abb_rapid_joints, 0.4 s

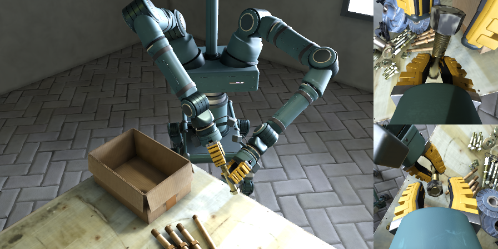R joints 7 57 16 96 132 -14 133, 638 -27 187, 33 38 -86, 94 -8 32, 46. L joints 36 83 42 93 136 12 101, 659 6 121, 59 -69 -41, -79 -40 -47, 16. Torso joints 58. Camera 1517 -141 933, -82 1 -57, 3 100 -3
T_ROB_R: MoveAbsJ [6.7,56.8,16.5,95.7,131.6,-13.6,133.3], vmax, fine, tool0;
T_ROB_R: g_MoveTo 46.3;
T_ROB_L: MoveAbsJ [36.1,83.2,41.6,92.9,135.7,12.3,100.8], vmax, fine, tool0;
T_ROB_L: g_MoveTo 16.4;
Set_torso [58.3];

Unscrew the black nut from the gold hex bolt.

T_ROB_R: MoveAbsJ [7.1,56.8,16.9,95.8,131.6,-13.8,132.9], vmax, fine, tool0;
T_ROB_R: g_MoveTo 19.4;
T_ROB_L: MoveAbsJ [36.2,83.1,41.6,93.0,135.7,12.4,100.9], vmax, fine, tool0;
T_ROB_L: g_MoveTo 7.1;
